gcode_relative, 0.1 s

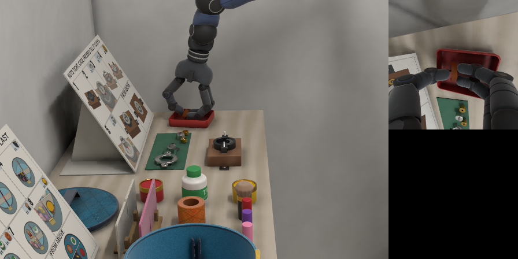R 878 -581 823, 25 -2 -97, -96 7 -25, 14, tips 0 -19 158, 15 17 160, -15 18 160. Base. Camera 495 1182 1459, 19 -92 -36, -98 -18 -5

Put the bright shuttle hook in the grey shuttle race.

G91 G1 X0.0 Y1.3 Z8.9 A-0.6 B-0.5 C0.0 S20.9
M100 (thumb) 0.0 -1.9 -0.1
M100 (index) 0.0 2.1 0.0
M100 (middle) 0.0 2.1 0.0
